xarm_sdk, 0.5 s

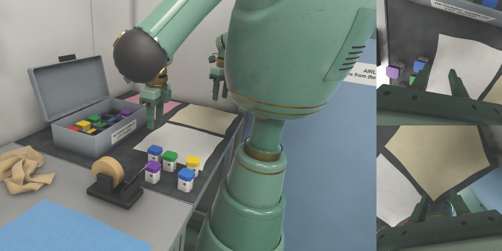R 263 -68 130, 0 0 -100, 0 -100 0, 49. L 238 281 111, 0 -1 -100, 41 -91 1, 44. Base. Camera -351 743 455, 63 -66 -42, -69 -72 9
right.set_servo_cartesian([263.3, -68.4, 130.1, -179.8, 0.2, 0.0])
right.set_gripper_position(378)
left.set_servo_cartesian([238.3, 280.7, 111.1, 179.5, 0.0, 24.2])
left.set_gripper_position(341)
base.move(0.0, 0.0, 0.0)

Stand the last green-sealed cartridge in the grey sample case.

right.set_servo_cartesian([263.4, -68.4, 130.2, -179.8, 0.1, 0.0])
left.set_servo_cartesian([147.3, 297.2, 96.9, 179.6, 0.5, 24.2])
left.set_gripper_position(364)
